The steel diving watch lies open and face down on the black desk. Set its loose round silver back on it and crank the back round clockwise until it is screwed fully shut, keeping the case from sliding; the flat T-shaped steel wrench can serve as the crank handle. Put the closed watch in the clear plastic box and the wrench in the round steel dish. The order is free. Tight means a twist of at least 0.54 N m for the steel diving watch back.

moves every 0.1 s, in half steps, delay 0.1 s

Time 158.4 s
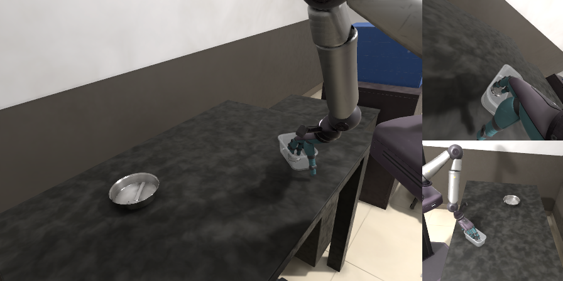C529 R561628432494600498467500594096t515488623i521608623m504640614r488606621l470608600e549499380

R506506501497482500500
R504508499496488501500
R500512497493496500500
R498516497492502499500
R498520497492504499500i500503499
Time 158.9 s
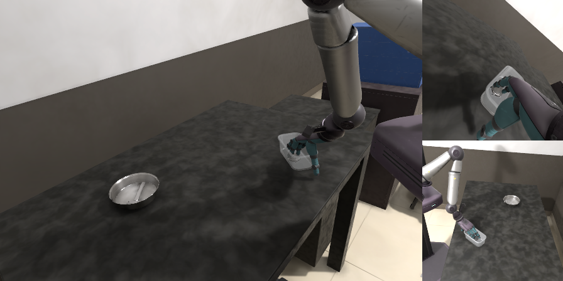C529 R562628432494600497460500592096t515488623i521608623m504640614r487607621l470608600e549499383

R498520497492502499500
Ri500503499
Ri501503499r500498501
hold
hold
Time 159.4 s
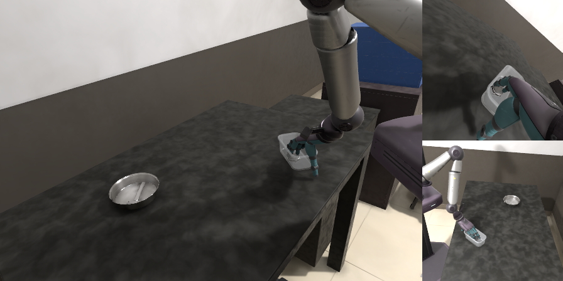C529 R562629432494600499462499592096t515488623i522612622m504640614r487609619l470608600e548500381

Ri500499500
Ri500498501
Ri500497501r500498501
R500518497486500498500
R499522496483502497500i500497501
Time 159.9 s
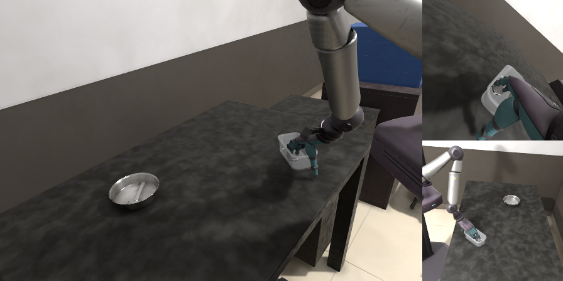C529 R562629432494600499462499592096t515488623i522611622m504640614r487610619l470608600e548500382

R497526495483506497500
R494530492480510497500
R490532490480514497500r500498501
R486534490479520498500i499497501
R484534492479526498500i500497501
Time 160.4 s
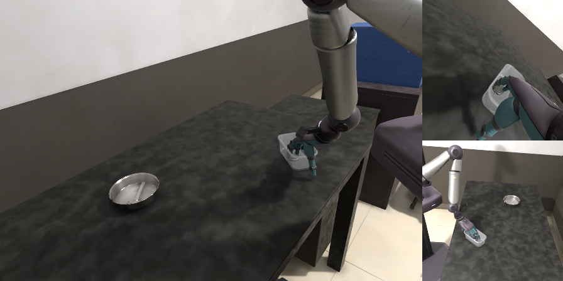C529 R560629432494600497470501595096t515488623i521613621m504640614r487615616l470608600e548500379

R484532492480530497500
R483532493479532495500
R482532496479534495500r500495502
R483532497479532495500
R485532496480530497500i501497502
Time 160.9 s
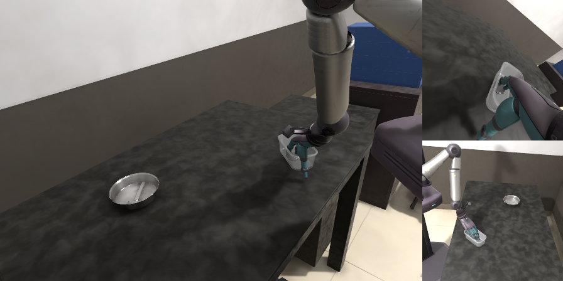C529 R556630431492600499493501600096t515488623i520615620m504640614r487619615l470608600e545501369

R487530495479528498500
R489528495480524499500
R494528495482518498500r500494503
Rm500500499
Ri499496502m500501499
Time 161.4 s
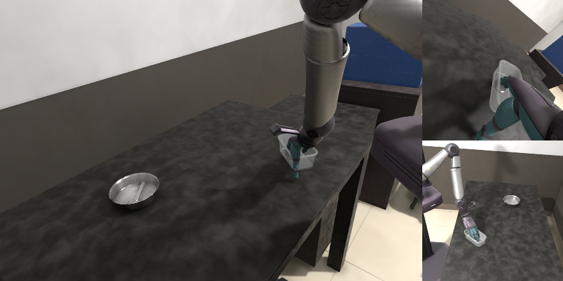C529 R553630432491600500511501599096t515488623i523618619m504640614r487623613l470608600e544504361

Rm500500499
Rm500499501
Rr500495503
R505520494483494497500
R508512494488486496500i499497501m500498502
R512502496493480497500m500497503
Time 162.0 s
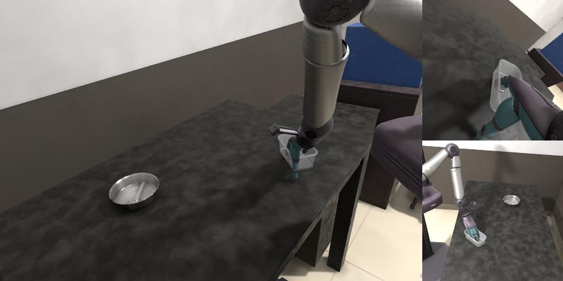C529 R554630432491600499509502600096t515488623i523619618m504640613r487623613l470608600e544503362

R514494495499478498500m500496503r500496502
R514486495500480500500i500498501r500498501
R512478496502484499500m500500499r500498501
R514466500500482500500i500501500m500502498e519464513
R516454498500476500500e531450522
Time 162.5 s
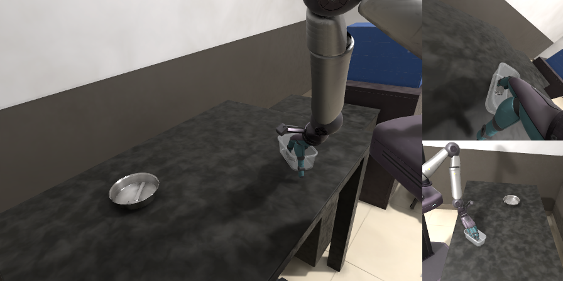C529 R556626432493600500495500600096t515488623i522614621m504638615r487618615l470608600e546499365

R519442499500470500500m500502499e545434532
R519436499500468500500e557424536
R515440504500472497500e555432525
R511452509501480494500e543450512
R506470523501486494500e528470515
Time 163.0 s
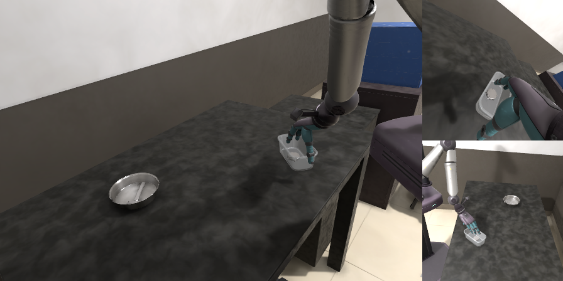C529 R559614432494600499474500597096t515488623i522615620m504640614r487618616l470608600e557484371

R503486535501488494500e515488528
R500494549502490496500e510496542
R499498554502490496500
R499498554502492496500
R501498553502492496500
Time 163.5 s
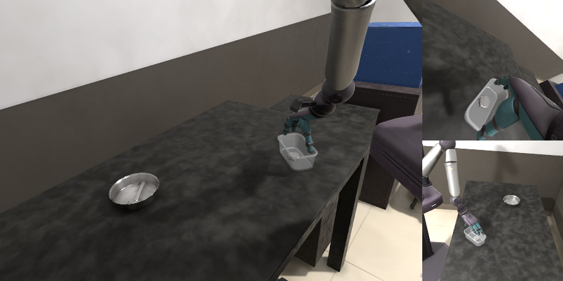C529 R559612442498600500466500594096t515488623i522615620m504640614r487618616l470608600e560483379

R501498539500494497500
R501500522
R500500507500498500500
hold
R502498499
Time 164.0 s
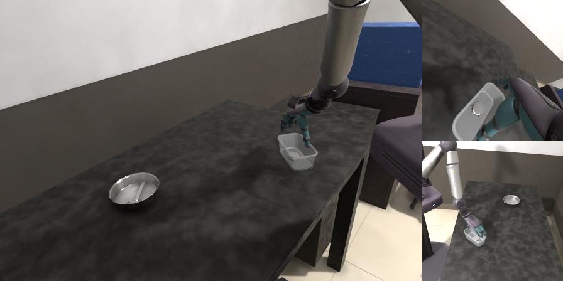C529 R559612448500600500463500593096t515488623i522615620m504640614r487618616l470608600e562482384

hold
Ri500499500m500499500
Ri500497502m501493504r500486504l501497502
Ri501494503m501482509r500450499l503473508
Ri501493503m502475510r502429474l507442497
Ri501494503m502475507r503440449l508436467
Rm501484503r503471457l506460455
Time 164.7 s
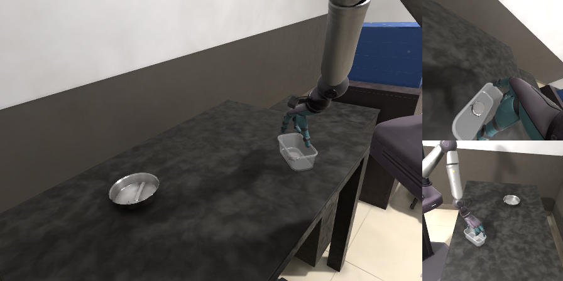C529 R559612448500600500463500593096t515488623i523607624m506614624r489546593l477550597e562482384

Rl502489464
Rl500500487
Rm500499500r500500498l501500498
Rr500500495l500500497
Rr500501496l500501497
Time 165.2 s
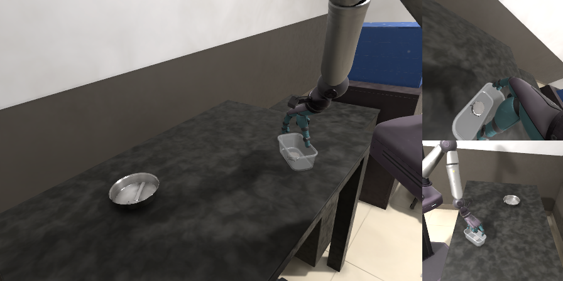C529 R559612448500600500463500593096t515488623i523606624m506607625r490540569l479538562e562482384

hold
Rr500500499
hold
Rt500506501i500495501m500496500
R502500499t500517501i500485501m500487500
Rt500516501i500485501
R500504497t500513500i500488500m500488500
R500506497500502500500t500513500i500489500m500488500
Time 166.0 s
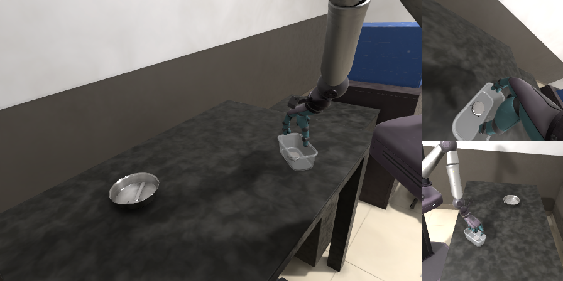C529 R559612448500600500463500593074t515504624i523591625m506595625r490540566l479539560e562483384

R500508500t500515500i500488500m500488500
R500508500t500515500i500488500m500488500
R500510500502504499500t500511500i500488500m500488500
R502514499t500507500i500489500m500488500
R502514499500504500500t500501500i500495500m500493500
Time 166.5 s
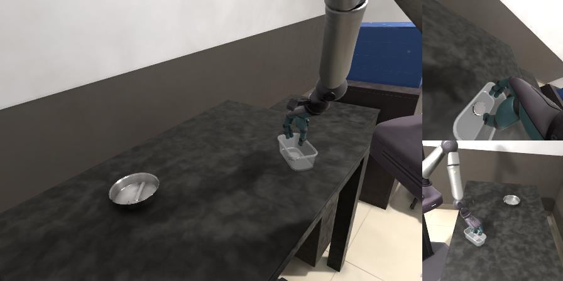C529 R559615448500600500465500594035t515523624i523572626m506574625r490540566l479539560e559486384

R501516502t500502500i500497500m500495500
R501516502501504502500i500498500m500499500
R500518500t501510498i500494499m500496499r500500498l500500498
R500516500t500503500i500498500m500498500r500500499l500500499
R502516499500502500500t500499500i500501500r500501500
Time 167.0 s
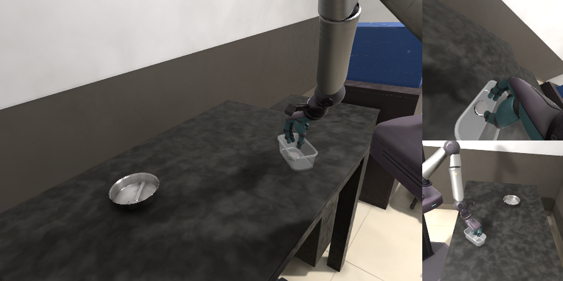C529 R559618448500600500467500595024t515528624i523566625m506569625r490540565l479539559e556490385

R502516499r500500501l500500501
R502516499
R502516499
R502516499
R502514499
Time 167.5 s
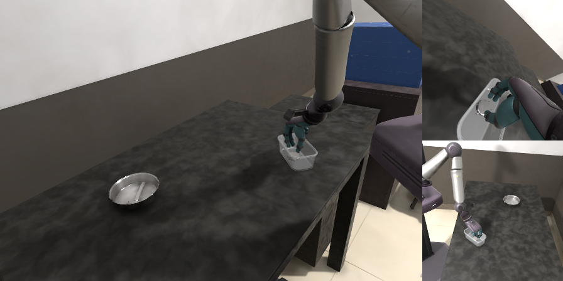C529 R559622448500600500468500595028t515525624i523568625m506568625r490540566l478539560e554493386

R502512499
R502510499
R502508499
R502506499
hold
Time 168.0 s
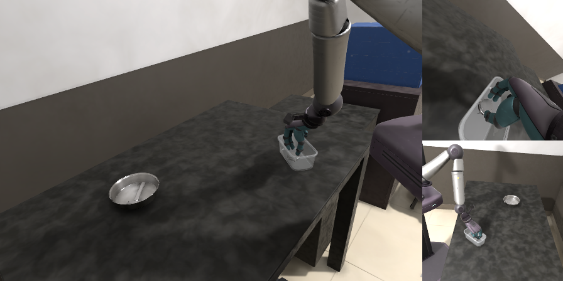C529 R559625448500600500468500595028t515525624i523568625m506568625r490540566l478539560e552496386

hold
hold
R503506498e490512493
R503512498e487518495
R502514499
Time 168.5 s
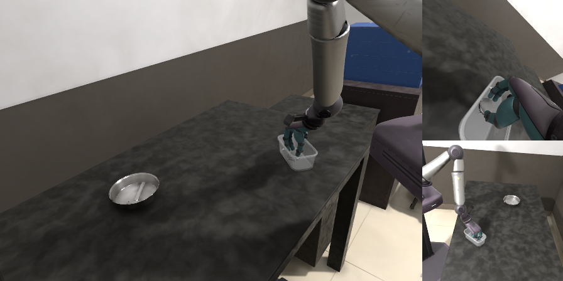C529 R559627448500600500468500595028t515525624i523568625m506568625r490540566l478539560e551498386

R502514499
hold
R503508498m500501501
R505506497499496498500
R508506497499492498500m500502502
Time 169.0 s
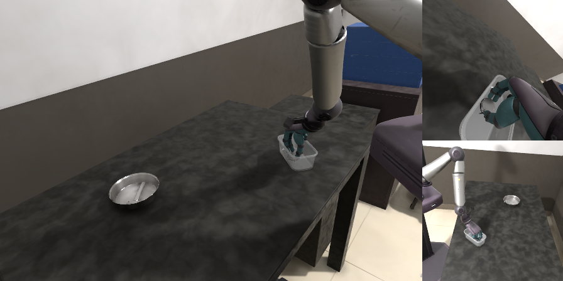C529 R559628448500600501468499595027t515525624i523568625m506567624r490540566l478539560e550499386

R512506496499486498500
R515506497499480498500m500503502
R518506497499478498500
R519506499497478500500m500503503
R516506498497480500500
